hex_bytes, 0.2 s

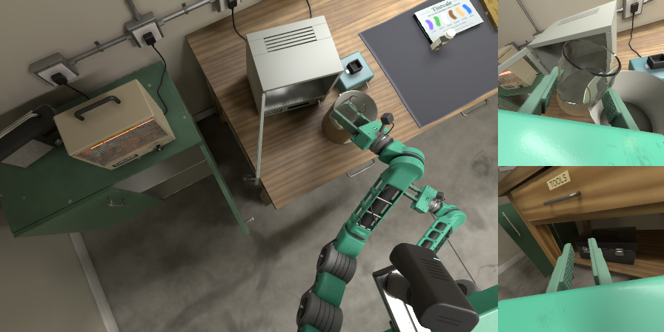R 671 1212 140, -83 5 56, 56 0 83, 26. L 291 813 324, -60 28 75, 75 53 40, 67. Base. Camera 1435, 0 98 18, 100 0 0

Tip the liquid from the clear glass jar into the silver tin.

800800800800800800C0C82188F81080B7F09B46D9800800800
